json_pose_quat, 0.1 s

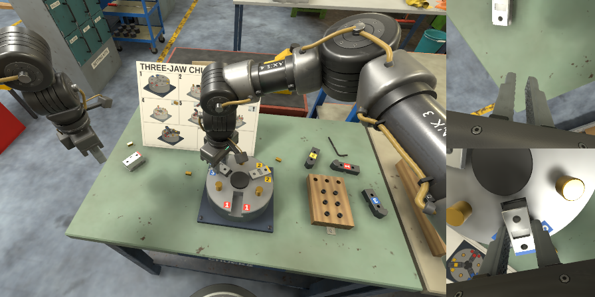R 498 6 98, 1 0 -100, -78 62 0, 28. L 482 334 171, 0 -1 -100, -76 -65 0, 14. Base. Camera 126 -1 651, 62 0 -78, -1 -100 0
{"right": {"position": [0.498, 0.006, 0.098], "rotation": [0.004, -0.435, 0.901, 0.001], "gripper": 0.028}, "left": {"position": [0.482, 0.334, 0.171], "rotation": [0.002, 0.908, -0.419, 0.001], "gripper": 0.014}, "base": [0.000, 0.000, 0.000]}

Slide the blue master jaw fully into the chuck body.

{"right": {"position": [0.493, 0.000, 0.100], "rotation": [0.003, -0.435, 0.900, 0.001], "gripper": 0.000}, "left": {"position": [0.481, 0.334, 0.171]}}
